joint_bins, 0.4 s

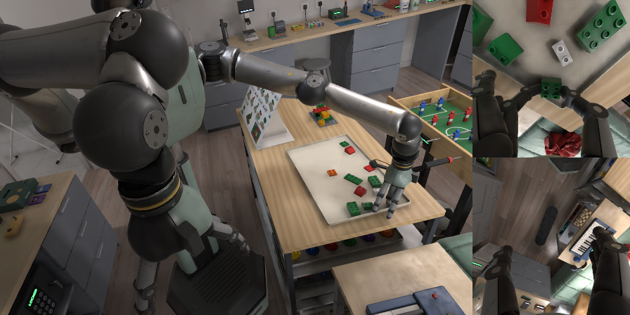R joints 136 12 -146 58 -84 59 26, 632 -263 1284, 0 0 -100, 0 100 0, 126, tips 0 -75 145, 23 74 147, 0 74 147, -23 74 147. L joints 76 26 -115 19 -67 25 1, 643 463 829, -1 -1 -100, -1 100 -1, 25, tips 0 22 145, 23 -89 139, 0 -21 146, -23 -88 140. Torso joints 802. Base. Camera 870 -324 1631, -65 47 -60, 68 71 -17

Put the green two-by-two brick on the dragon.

128 129 129 129 128 127 129 255 128 128 128 128 128 128 128 128 128 128 128 128 143 189 163 223 115 77 136 21 128 129 128 128 135 132 128 128 128 128 133 131 128 128 128 128
